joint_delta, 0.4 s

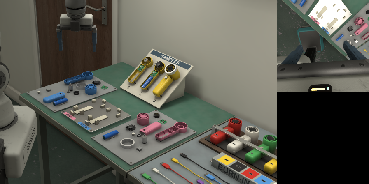R joints 42 2 124 0 54 -41, 340 -250 321, 0 0 -100, 0 -100 0, 110. Torso joints 550. Base. Camera -1230 -451 942, 89 -1 -45, 0 -100 2

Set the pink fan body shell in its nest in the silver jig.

R570575477505448505448 B500500500
